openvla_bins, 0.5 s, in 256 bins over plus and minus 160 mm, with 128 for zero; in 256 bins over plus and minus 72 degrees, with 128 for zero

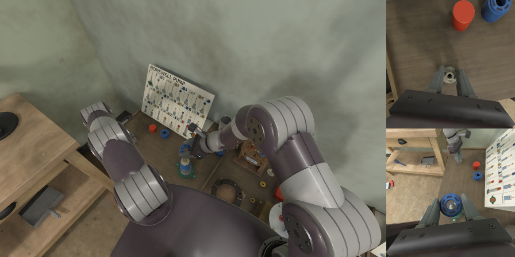R -33 87 745, -65 24 72, 29 -80 53, 51. L -353 58 1044, 28 37 89, 58 67 -46, 32. Base. Head 24 56. Camera 924, 0 -56 -83

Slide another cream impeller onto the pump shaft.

123 142 154 128 127 128 127 128 127 127 128 128 128 34 128 128 128 128 128
